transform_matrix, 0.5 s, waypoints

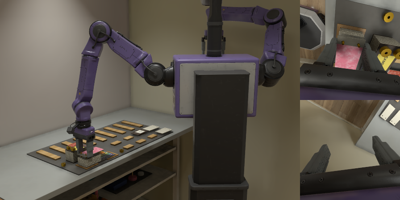R 484 -75 461, 0 0 -100, 0 100 0, 94. L 65 564 69, 0 0 -100, 63 78 0, 55. Base. Camera -1448 280 678, 97 -1 -24, -1 -100 -1
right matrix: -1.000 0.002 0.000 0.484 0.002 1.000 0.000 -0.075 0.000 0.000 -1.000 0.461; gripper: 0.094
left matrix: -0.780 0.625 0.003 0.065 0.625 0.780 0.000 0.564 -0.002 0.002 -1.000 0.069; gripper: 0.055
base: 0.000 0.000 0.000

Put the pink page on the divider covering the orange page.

right matrix: -1.000 0.002 0.000 0.483 0.002 1.000 0.000 -0.075 0.000 0.000 -1.000 0.461
left matrix: -0.780 0.626 0.003 0.065 0.626 0.780 0.001 0.565 -0.002 0.003 -1.000 0.059; gripper: 0.047
